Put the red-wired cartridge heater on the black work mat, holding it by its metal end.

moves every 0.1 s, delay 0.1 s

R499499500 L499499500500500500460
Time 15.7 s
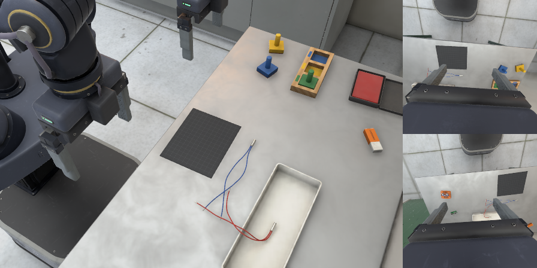C552 R462616333500600500550500587110e386566353 L500628408500600500550500587110e448566467

L501501496499501500460
L504504488498504499460
L509508477496507498500
L514511465494511497500
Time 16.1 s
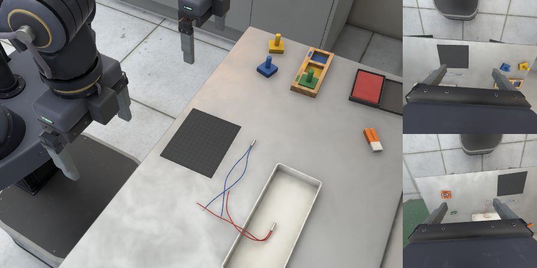C552 R462616333500600500550500587110e386566353 L501630404501600498553501585103e449567465

L517512460493514496460
L517513458492515495460
L516512459491515495464
L515512461491516495500
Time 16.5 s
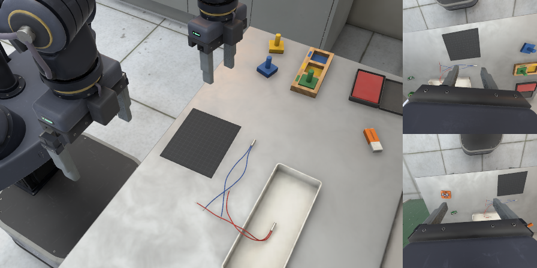C552 R462616333500600500550500587110e386566353 L508635388504599488569506573045e456571457

L515511462491516495500
R499500501 L515511463491515496500
L514510463491516496500
L514510464492516495500
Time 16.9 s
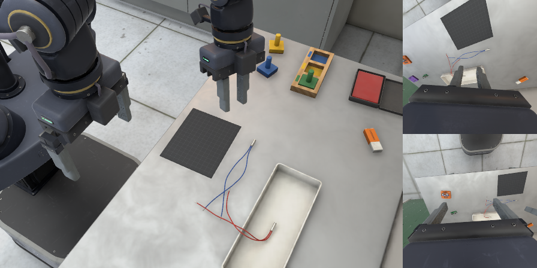C552 R462616333500600500550500587110e386566353 L514640374506597476582509556031e463576450

L513510465492515495500
L513511464491515495500
L513510464491515496500
L514511463491516496500
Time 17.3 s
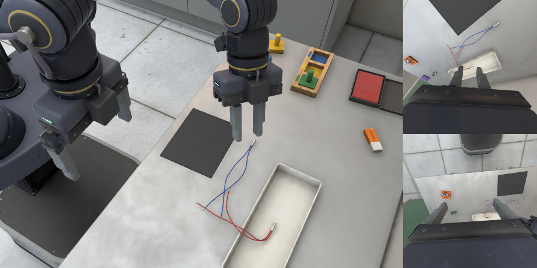C552 R462616333500600500550500587110e386566353 L520644358505593464593509535031e470584442

L514511462491516495500
L514511462491515495500
L514515462491515495500
L514522463491515496500
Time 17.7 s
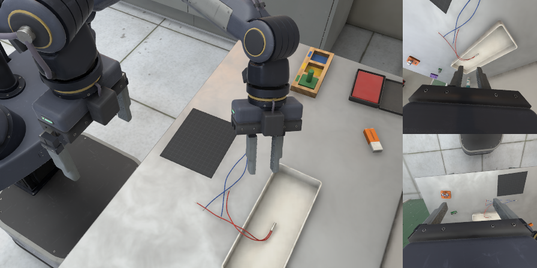C552 R462616333500600500550500587110e386566353 L527650340500587451599505509031e477597432

L512529470492515496500
L509535477493513496500
L506531486495509497500
L503523493
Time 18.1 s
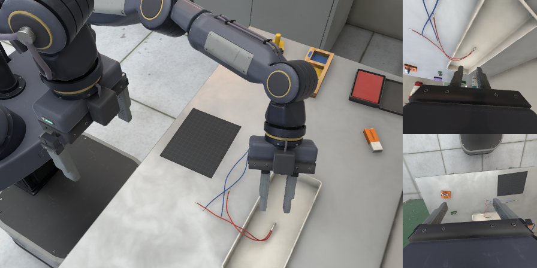C552 R462616333500600500550500587110e386566353 L532663328494582443599500489031e481618419

L501513498
L500505500
hold
hold
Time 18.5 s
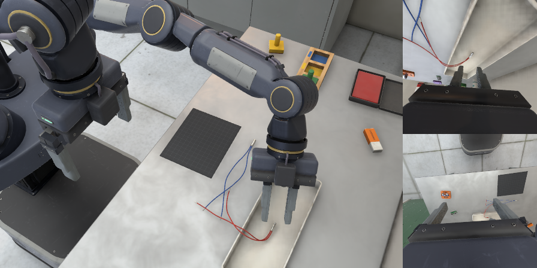C552 R462616333500600500550500587110e386566353 L533668327493581442599499487031e481625416

hold
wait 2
L497499502
L497499503
hold
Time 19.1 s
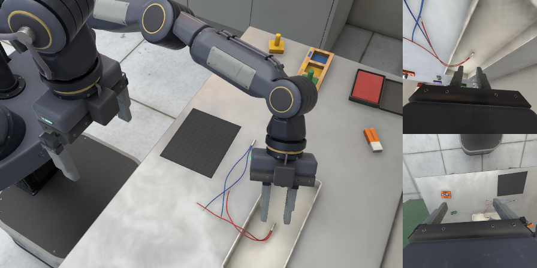C552 R462616333500600500550500587110e386566353 L532668327493581442599499487031e481624417

hold
hold
L499506500
L500513498
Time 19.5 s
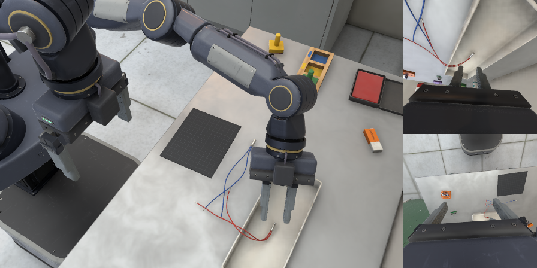C552 R462616333500600500550500587110e386566353 L533668327493581442599499487031e481623418

L500518498499501500500
L500518499
L500516501
L499510500
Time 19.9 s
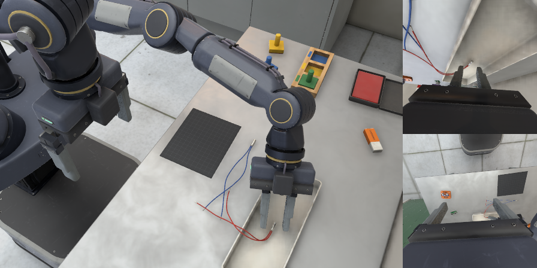C552 R462616333500600500550500587110e386566353 L533674327492581441599499486031e482627417

L498503501
hold
hold
L499500501
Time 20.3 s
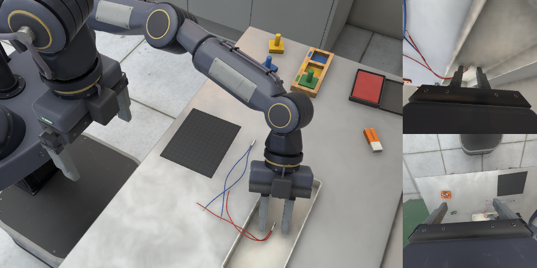C552 R462616333500600500550500587110e386566353 L533677326492580441599499486031e482628417

hold
L499499501500500500469
hold
hold
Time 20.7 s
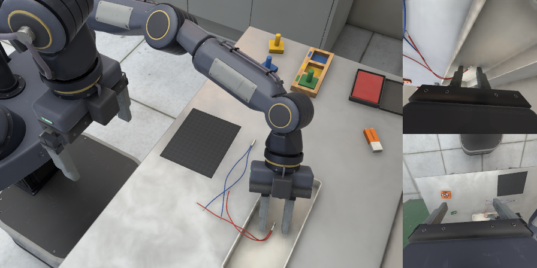C552 R462616333500600500550500587110e386566353 L533678326492581441599499486031e482628417

hold
hold
hold
hold
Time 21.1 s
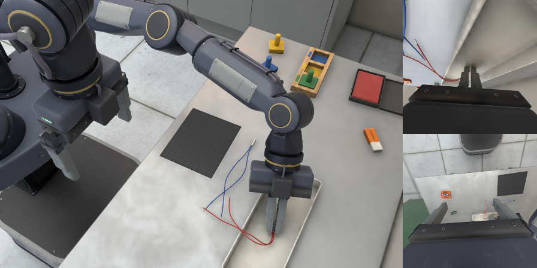C552 R462616333500600500550500587110e386566353 L533677326492581441599499486005e482628417

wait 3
L499498501
L499490501
L498482501
L497476502
L497477502
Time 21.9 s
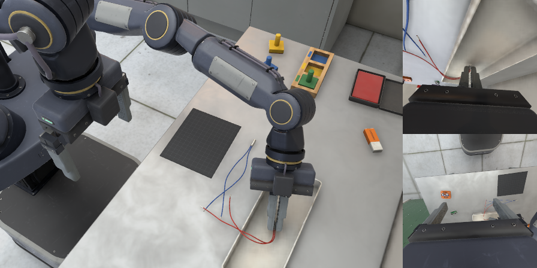C552 R462616333500600500550500587110e386566353 L533674326493581441599499486005e482627416

L498485502
hold
hold
hold
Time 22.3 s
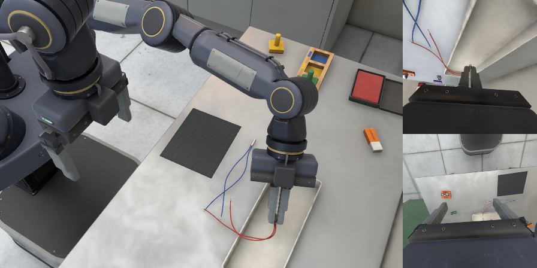C552 R462616333500600500550500587110e386566353 L533668327493581441599499486005e481625416

L496489504
L494478506500499500500
L492463509500496500500
L489454510500493500500
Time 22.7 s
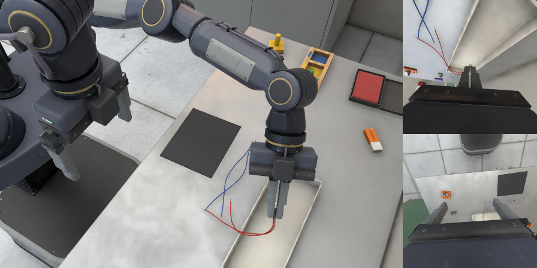C552 R462616333500600500550500587110e386566353 L532664327493581441599499487005e481621418

L486447513500490500500
L483448515500487500500
L478454520500485500500
L472461526500484500500
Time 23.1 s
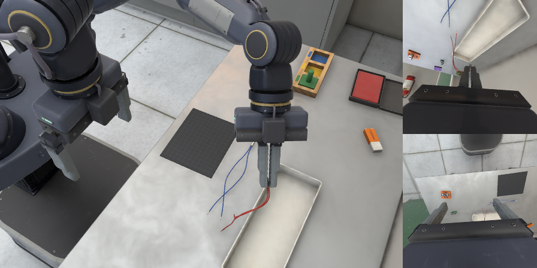C552 R462616333500600500550500587110e386566353 L526642333503580441600499504005e477600429

L465473533500482500500
L461487536501482501500
L459497538501483501500
L459502539501483501500
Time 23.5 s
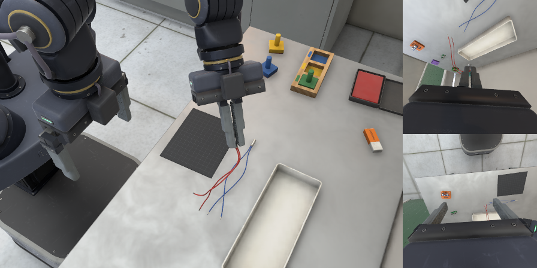C552 R462616333500600500550500587110e386566353 L513632345517580443596499526005e464578446

L458504540500483501500
L461507540500484501500
L470516542501485501500
L481526543501486501500
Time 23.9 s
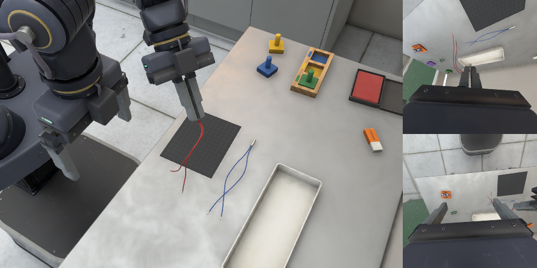C552 R462616333500600500550500587110e386566353 L495635363531580449586500551005e447566460

L499534537501489500500
L513541531501492500500
L520546525
L519548520
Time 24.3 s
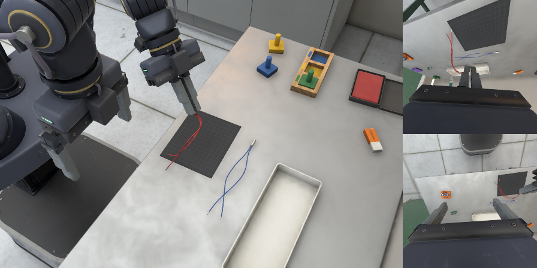C552 R462616333500600500550500587110e386566353 L496650378537581455578500563005e442564465

L515547516
L511545512
L507537507
L504530505
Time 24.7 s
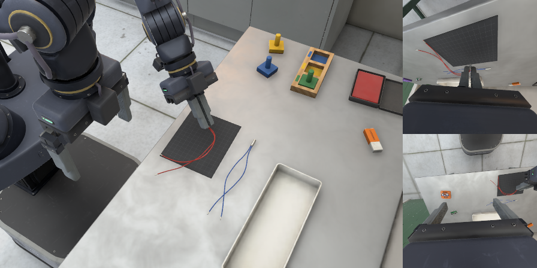C552 R462616333500600500550500587110e386566353 L502670384537581455578500563005e448567458

L501518503
L500512502
L500506501
hold
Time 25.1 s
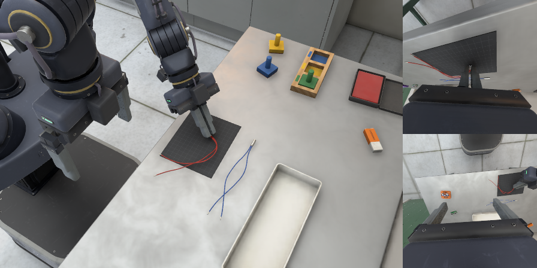C552 R462616333500600500550500587110e386566353 L503677384537581455578500563005e451569451

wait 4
L500499500
hold
L499500500
hold
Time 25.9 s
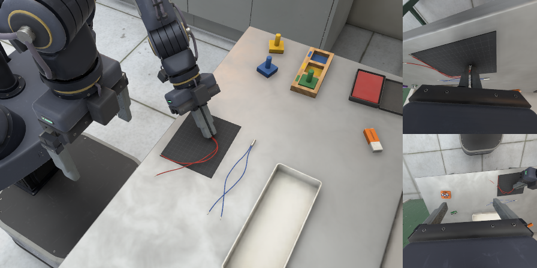C552 R462616333500600500550500587110e386566353 L504678384537581455578500563005e452569451

hold
L499499500499500500523
hold
L500499501500500500500
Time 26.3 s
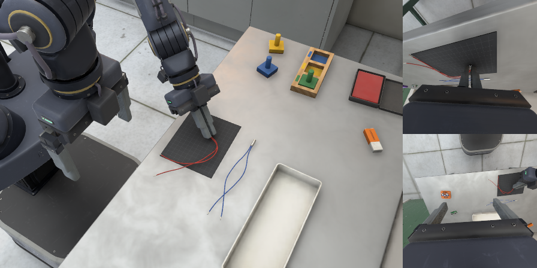C552 R462616333500600500550500587110e386566353 L504678384537581455578500563005e452569450

hold
hold
hold
hold
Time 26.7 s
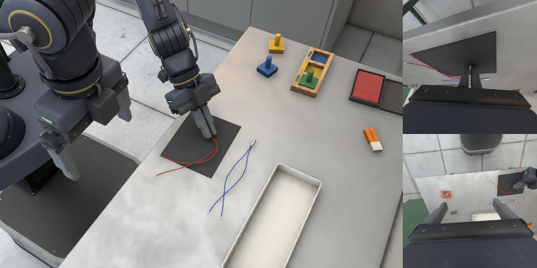C552 R462616333500600500550500587110e386566353 L504678384537581454578500563005e452569451

hold
L499499500
L499493500
L499485500
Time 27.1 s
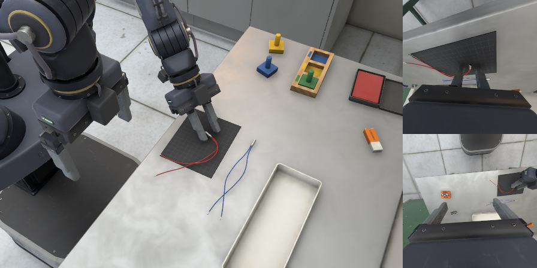C552 R462616333500600500550500587110e386566353 L504678384537581454578500563028e452569451

L499472501
L499460501
L499454501
L499454500
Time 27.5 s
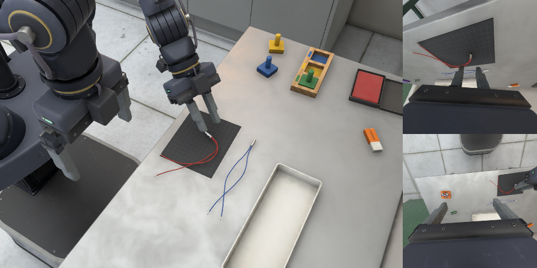C552 R462616333500600500550500587110e386566353 L504667384537581454577500563028e449567460

L500462500
L499474500
L499486500
hold
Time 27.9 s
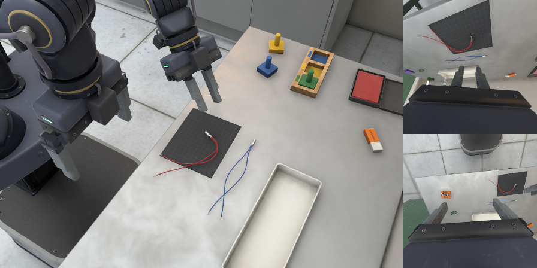C552 R462616333500600500550500587110e386566353 L504652385537581454578500563028e445565469

hold
hold
hold
hold
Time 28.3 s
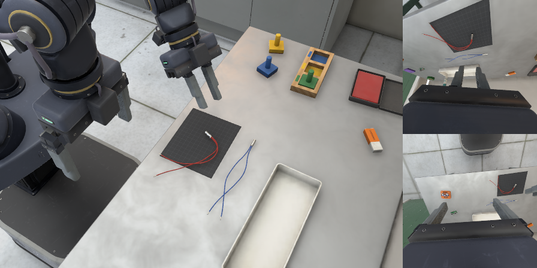C552 R462616333500600500550500587110e386566353 L504650384537581454578500563028e445565470

hold
hold
hold
hold
